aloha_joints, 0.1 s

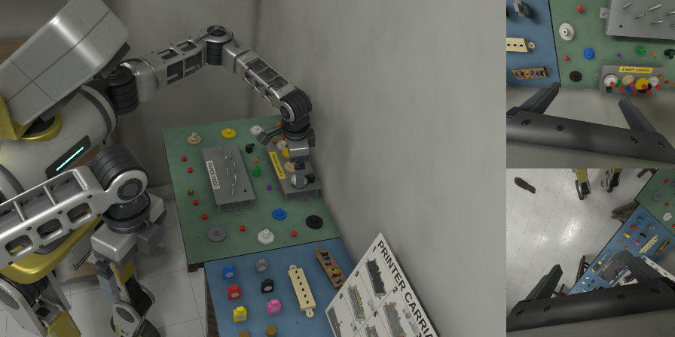R joints 133 37 -102 101 -54 98 -117, 379 -140 436, 0 0 -100, 0 100 0, 110. L joints 91 76 -95 100 81 -85 57, 427 438 200, 7 14 -99, -54 84 8, 110. Torso joints 476. Base. Camera 733 -484 1129, -30 64 -70, 88 47 5
[1.585, 1.329, -1.663, 1.741, 1.405, -1.482, 0.988, 1.00, 2.314, 0.646, -1.782, 1.770, -0.947, 1.703, -2.039, 1.00, 0.476, 0.000, 0.000, 0.000]

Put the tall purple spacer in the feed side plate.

[1.555, 1.438, -1.714, 1.816, 1.458, -1.419, 1.051, 1.00, 2.311, 0.648, -1.785, 1.776, -0.951, 1.698, -2.037, 1.00, 0.478, 0.000, 0.000, 0.000]
